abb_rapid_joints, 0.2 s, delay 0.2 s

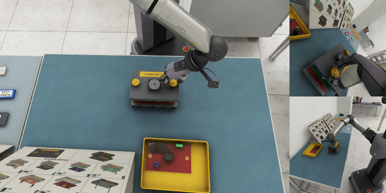R joints 132 34 36 92 -72 -99 151, 476 -266 121, 0 0 -100, -43 -90 0, 19, tips 11 23 104, 20 55 106, 5 55 105, -9 36 46. Torso joints 620. Base. Camera 711 -471 775, -34 13 -93, 47 88 -5
MoveAbsJ [132.4,34.1,35.6,92.0,-72.3,-98.9,151.0], vmax, fine, tool0;
g_MoveTo 19.5;
Set_thumb [10.9,23.1,104.0];
Set_index [20.3,55.4,105.5];
Set_middle [4.8,54.8,104.9];
Set_ring [-9.1,36.4,46.5];
Set_torso [620.4];
Set_base [0.0,0.0,0.0];

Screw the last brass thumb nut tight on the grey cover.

MoveAbsJ [132.5,34.2,35.5,92.2,-72.3,-98.7,151.0], vmax, fine, tool0;
g_MoveTo 4.2;
Set_thumb [16.5,38.3,99.9];
Set_index [18.7,46.2,102.5];
Set_middle [4.8,49.9,103.2];
Set_ring [-9.2,36.5,46.4];
Set_base [0.1,0.0,0.0];
